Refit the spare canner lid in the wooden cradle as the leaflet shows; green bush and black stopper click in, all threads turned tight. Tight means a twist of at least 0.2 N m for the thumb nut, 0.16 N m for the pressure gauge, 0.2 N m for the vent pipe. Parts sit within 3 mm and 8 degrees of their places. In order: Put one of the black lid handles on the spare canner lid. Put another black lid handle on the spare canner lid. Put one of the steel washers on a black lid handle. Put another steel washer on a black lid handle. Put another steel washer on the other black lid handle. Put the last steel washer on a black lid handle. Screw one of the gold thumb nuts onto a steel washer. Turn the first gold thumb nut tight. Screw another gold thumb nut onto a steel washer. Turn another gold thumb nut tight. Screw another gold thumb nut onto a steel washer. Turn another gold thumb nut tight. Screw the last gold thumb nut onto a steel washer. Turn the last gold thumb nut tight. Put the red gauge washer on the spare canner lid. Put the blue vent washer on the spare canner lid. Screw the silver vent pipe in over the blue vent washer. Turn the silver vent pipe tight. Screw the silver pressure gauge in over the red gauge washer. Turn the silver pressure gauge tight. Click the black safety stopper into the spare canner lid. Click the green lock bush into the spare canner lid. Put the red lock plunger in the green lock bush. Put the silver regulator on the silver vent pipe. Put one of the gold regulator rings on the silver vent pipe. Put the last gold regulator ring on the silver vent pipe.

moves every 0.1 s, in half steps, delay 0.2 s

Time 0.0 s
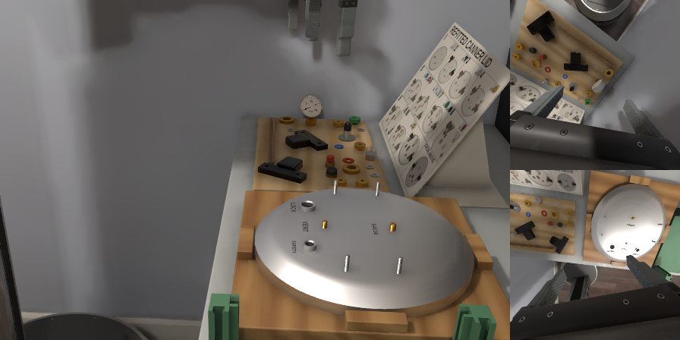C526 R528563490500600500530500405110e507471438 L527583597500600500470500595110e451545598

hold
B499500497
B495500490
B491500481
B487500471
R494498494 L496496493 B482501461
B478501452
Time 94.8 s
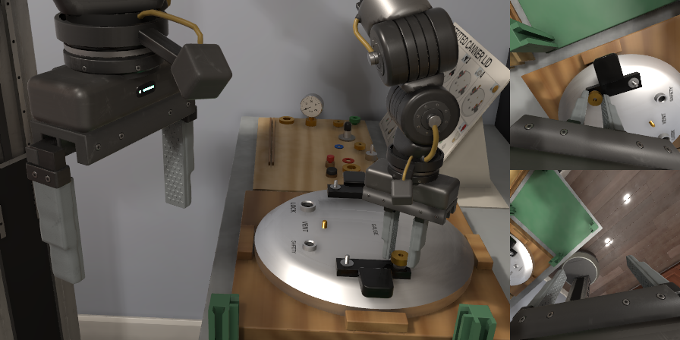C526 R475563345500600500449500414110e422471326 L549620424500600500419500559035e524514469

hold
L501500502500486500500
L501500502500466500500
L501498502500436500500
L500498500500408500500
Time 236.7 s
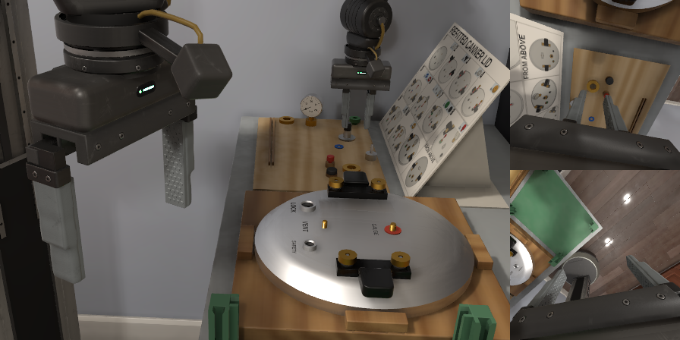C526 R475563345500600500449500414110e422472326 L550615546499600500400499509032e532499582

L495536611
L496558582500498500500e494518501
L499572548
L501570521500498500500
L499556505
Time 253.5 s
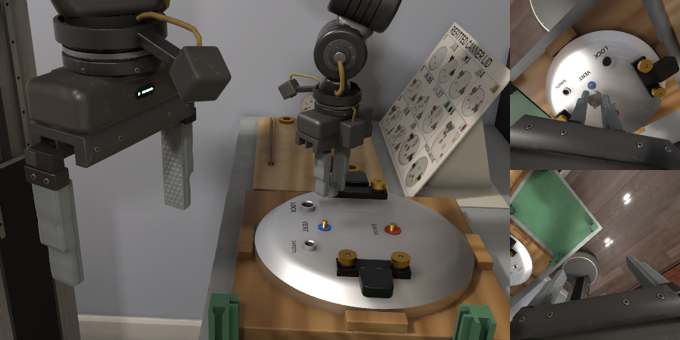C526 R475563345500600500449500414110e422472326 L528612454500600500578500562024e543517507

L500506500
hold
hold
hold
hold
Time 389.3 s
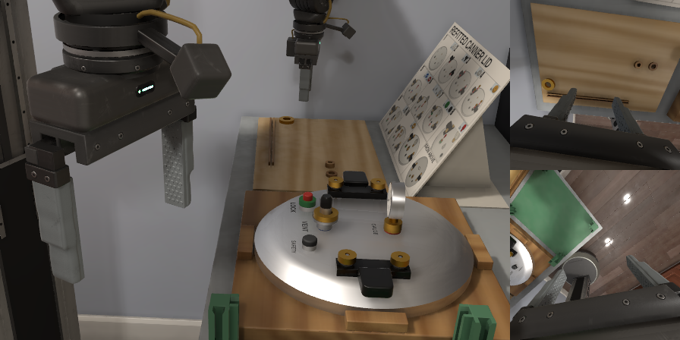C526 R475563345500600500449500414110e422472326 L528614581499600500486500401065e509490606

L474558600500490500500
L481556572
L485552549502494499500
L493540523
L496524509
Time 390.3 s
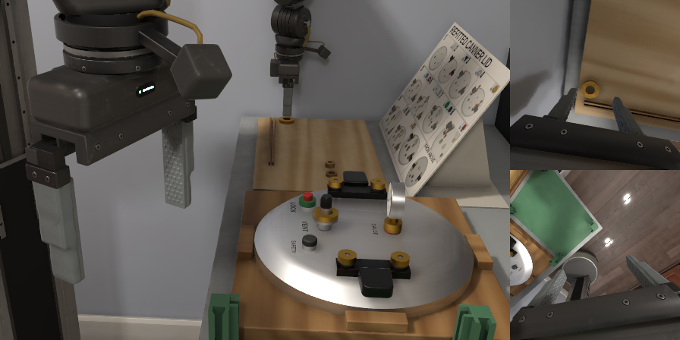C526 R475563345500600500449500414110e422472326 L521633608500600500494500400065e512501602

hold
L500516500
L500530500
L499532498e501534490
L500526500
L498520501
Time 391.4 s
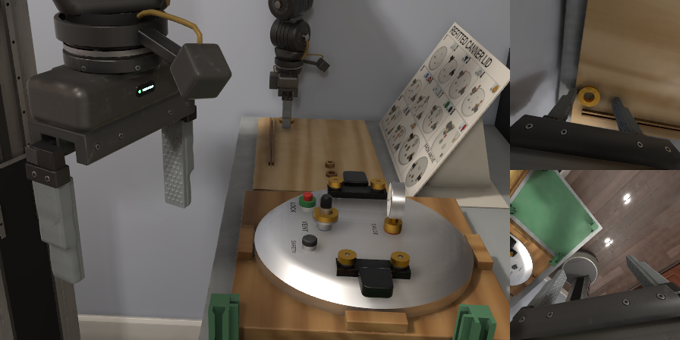C526 R475563345500600500449500414110e422472326 L521641608500600500494500400065e513509599

hold
hold
hold
hold
hold
hold
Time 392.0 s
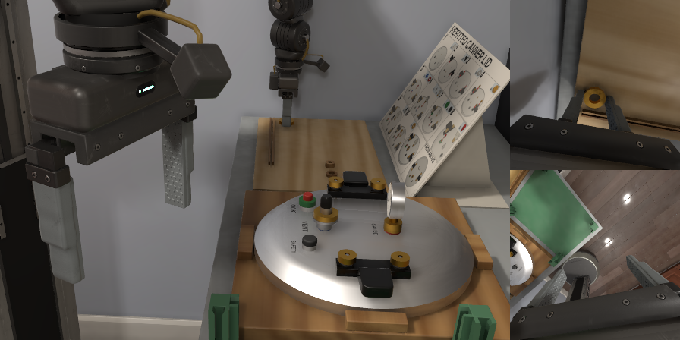C526 R475563345500600500449500414110e422472326 L521641608500600500494500400037e513509599

hold
L499488498
L500476496
L502464485499500498500
L504458467
L507460438
L513464410
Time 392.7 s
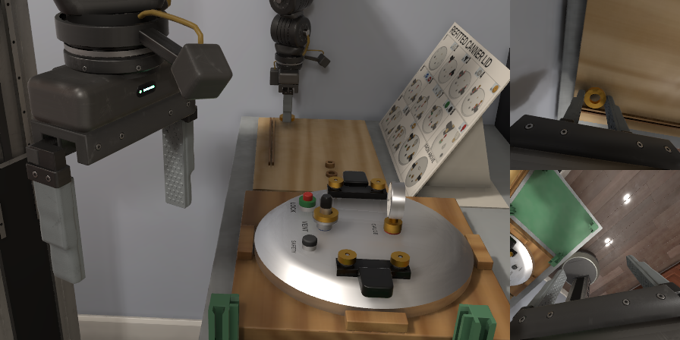C526 R475563345500600500449500414110e422472326 L521635605501600500494500400037e512503601

L518468386
L519468374
L518468365
L517466366
L517466366
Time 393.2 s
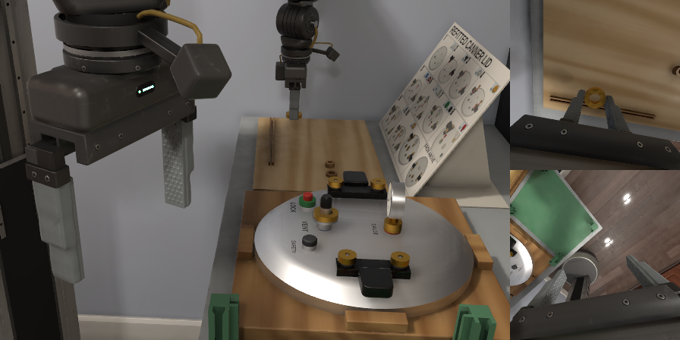C526 R475563345500600500449500414110e422472326 L525626577501600500494500400037e515499600

L515466362
L511468364e554524442
L510468365
L509468364
L505468366
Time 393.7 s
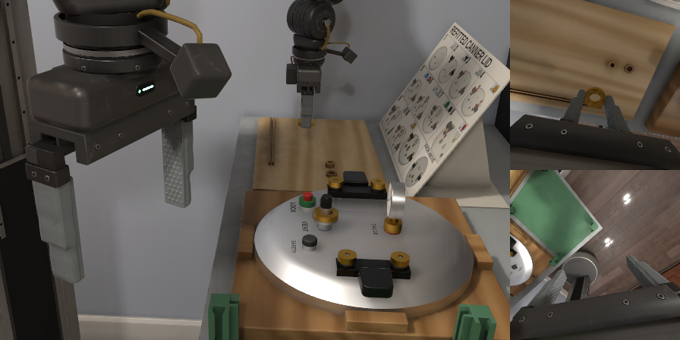C526 R475563345500600500449500414110e422472326 L528619547501600500494500400037e526504588

L501466363
L497466364
L496466362e557516374
L493468366e551508368
L491466365e542504362
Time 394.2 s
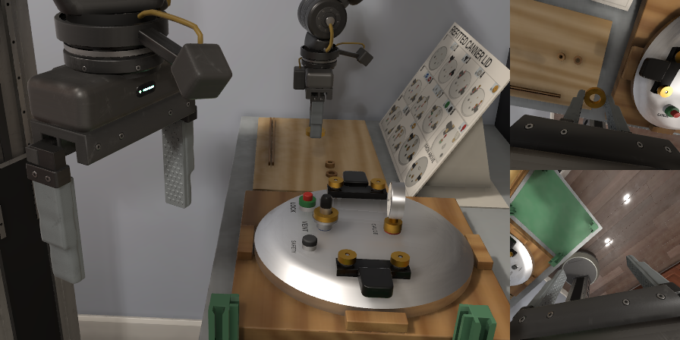C526 R475563345500600500449500414110e422472326 L529610513501600500494500400037e540511562

L488466365e533502361
L488466365e527482352
L488468365e519470350
L489470373e510458358
L488476383e499468374
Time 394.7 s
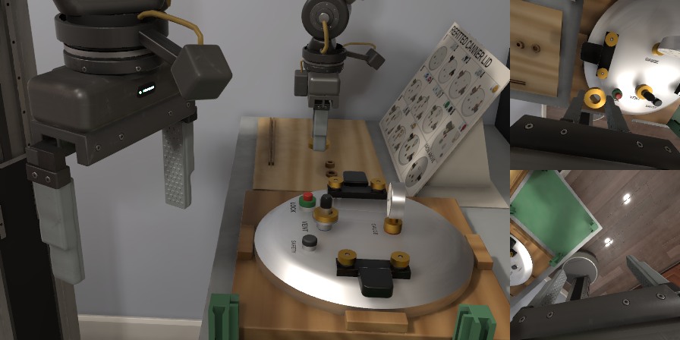C526 R475563345500600500449500414110e422472326 L526602476500600500494500400037e548508527

L491492407e491488407
L492510432e487506436
L497518464
L499518487
L500512500
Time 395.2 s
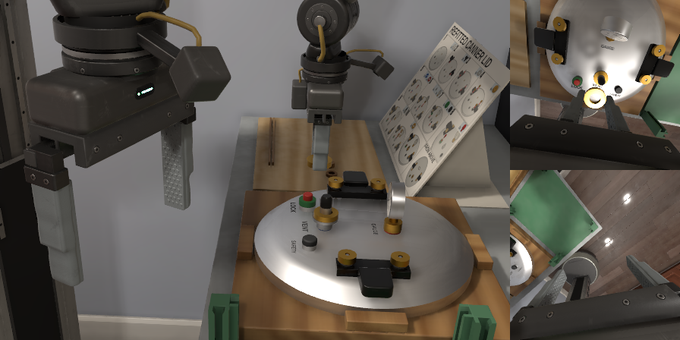C526 R475563345500600500449500414110e422472326 L523600455500600500494500400037e546506505

hold
hold
hold
hold
hold
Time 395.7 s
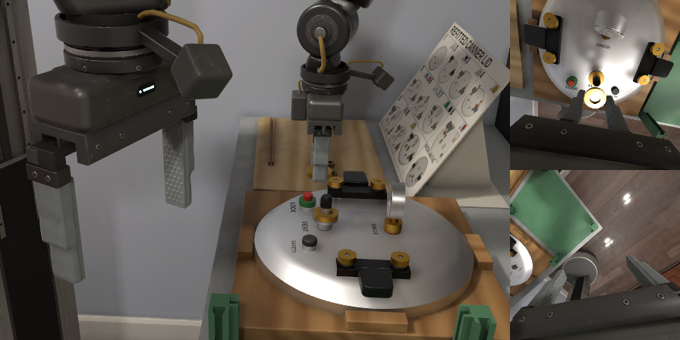C526 R475563345500600500449500414110e422472326 L523602455500600500494500400037e546507505

hold
hold
L509508499
L516516500
L518526499
L515530498
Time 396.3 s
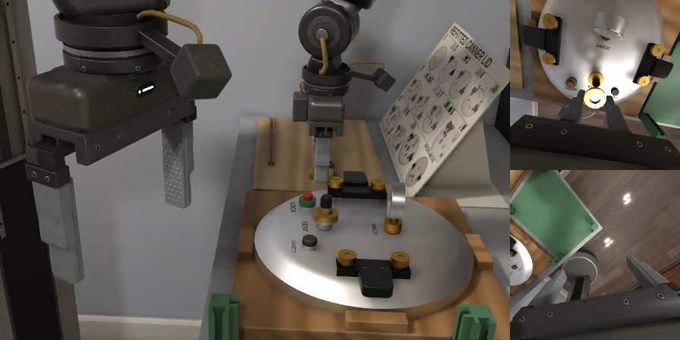C526 R475563345500600500449500414110e422472326 L525604455500600500494500400037e545508505

L509530499
L503522501
L500510500
L498504501
hold
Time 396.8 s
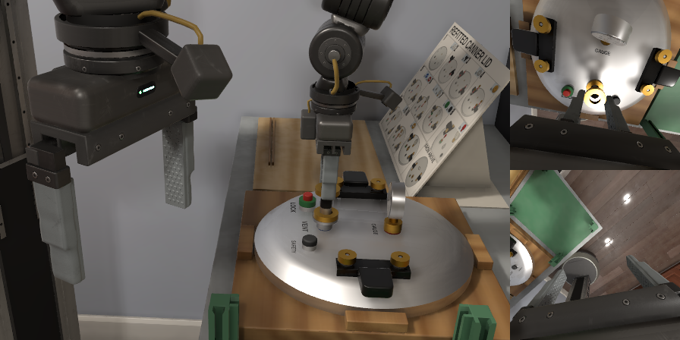C526 R475563345500600500449500414110e422472326 L527610454500600500494500400037e544511505

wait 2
L500500500
L500504500501500502500
L500510500
L500512500
L500512500
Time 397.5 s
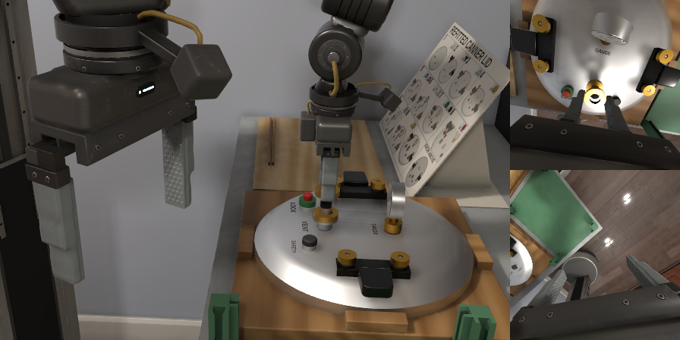C526 R475563345500600500449500414110e422472326 L527611455500600500494500400037e544512505

L500510500
L500510500
L500510500
L500510500
L498510501
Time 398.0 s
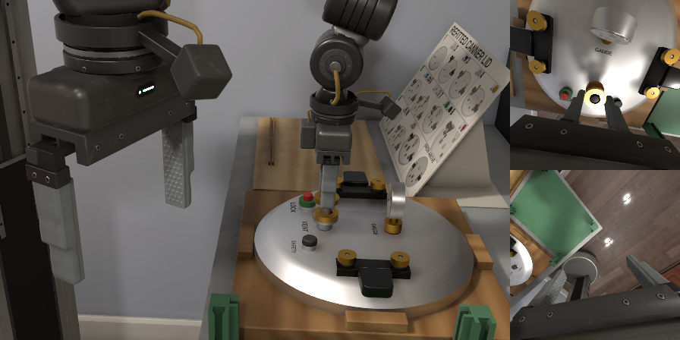C526 R475563345500600500449500414110e422472326 L527614454500600500494500400037e543514504

L498512501
L498512501
L500512500
L500510500
L500508500
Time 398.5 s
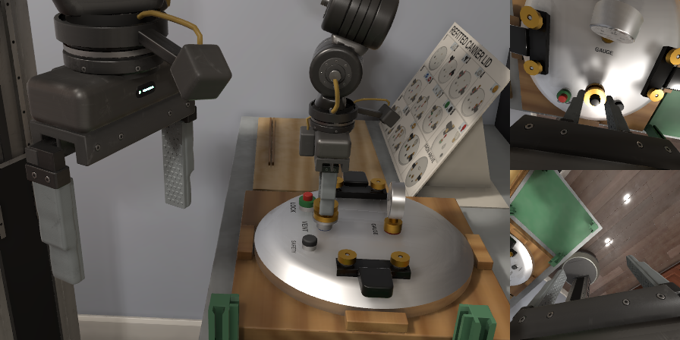C526 R475563345500600500449500414110e422472326 L527617455500600500494500400037e542516504

hold
hold
L500500500500500500510
hold
hold
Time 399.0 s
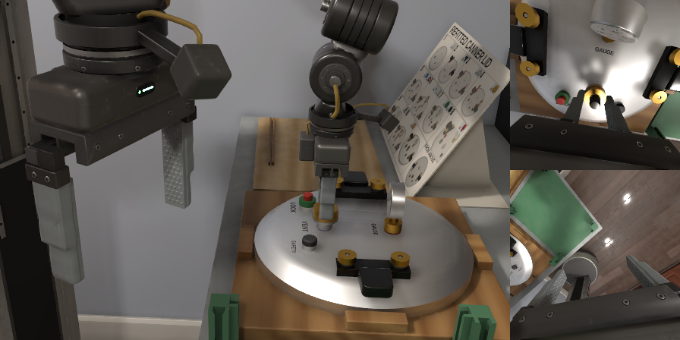C526 R475563345500600500449500414110e422472326 L527618454500600500494500400038e542516504

hold
L500498500
L500486500
L500470500
L500448500
L498430501500500500540
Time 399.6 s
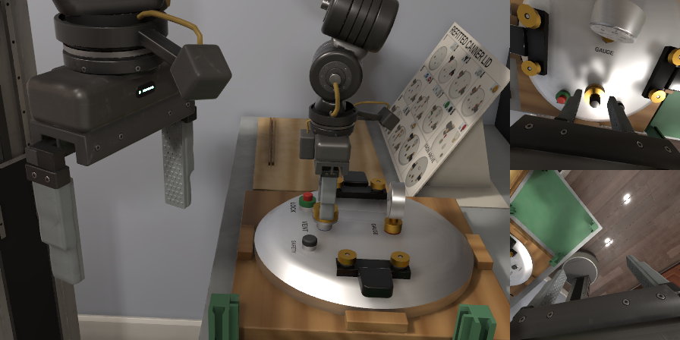C526 R475563345500600500449500414110e422472326 L527615454500600500494500400047e543515504

L488412503500500500540e520442506
L474402507500500500540e520432502
L455406511500500500535e516420488
L440414513e509414473
L438428514e503426470
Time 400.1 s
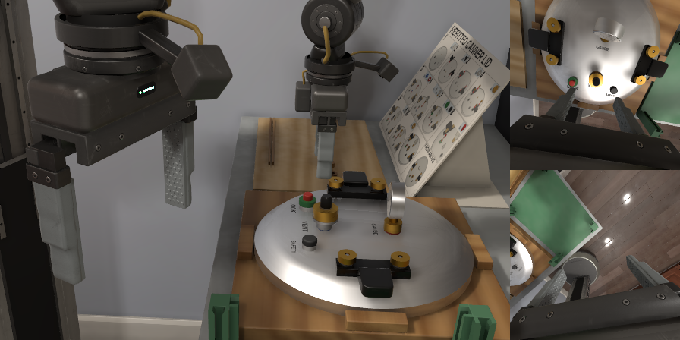C526 R475563345500600500449500414110e422472326 L522594455500600499494499400084e547500505

L445440513e500440472
L459458509e499456479
L474474507e496472482
Le499480491
hold
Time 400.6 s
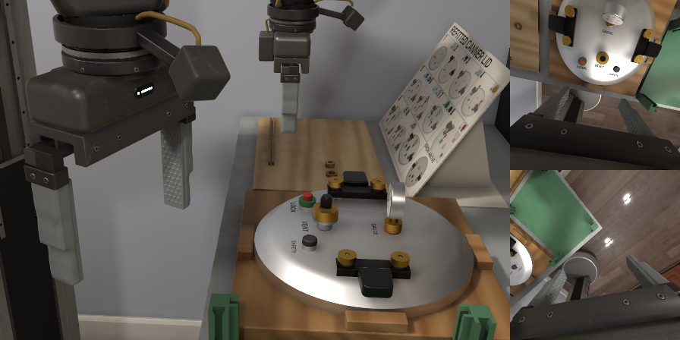C526 R475563345500600500449500414110e422472326 L510580458500600500494500400090e547486499

L498500501
hold
hold
hold
hold
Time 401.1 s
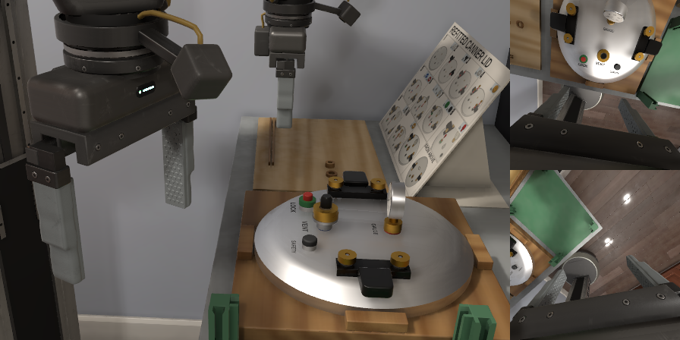C526 R475563345500600500449500414110e422472326 L510580458500600500494500400090e547485498

hold
hold
hold
hold
hold
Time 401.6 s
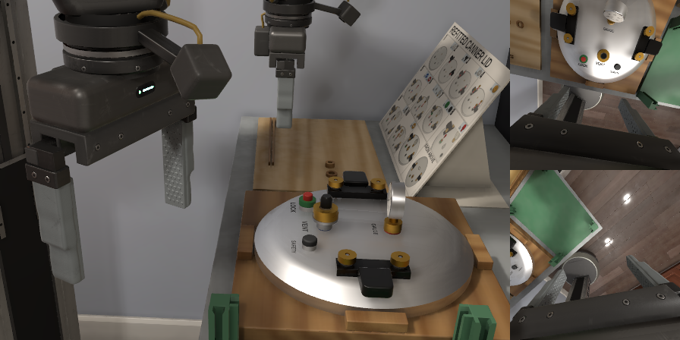C526 R475563345500600500449500414110e422472326 L510580458500600500494500400090e547485498

done
